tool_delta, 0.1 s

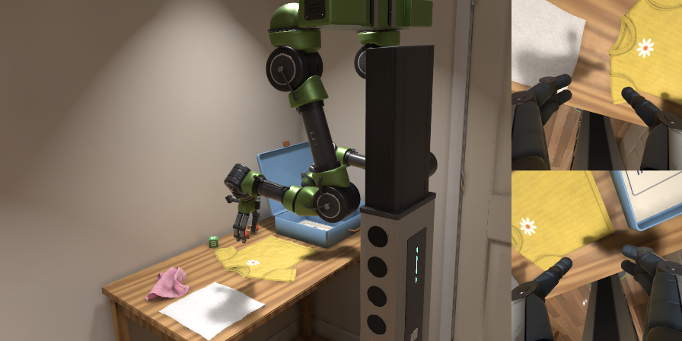R 184 579 1688, -10 99 10, 90 4 44, 66, tips 0 -42 145, 12 41 147, -12 41 147. L -59 580 1465, -10 99 10, 48 -4 87, 67, tips 0 43 145, 12 -41 146, -12 -41 146. Base. Camera 782, -1 24 97, 100 5 0

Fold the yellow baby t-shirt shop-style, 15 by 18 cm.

R502502501500500500501t500500500i500501500m500501500 L501503500501500500501t500500500i500500500m500500500 B500499499
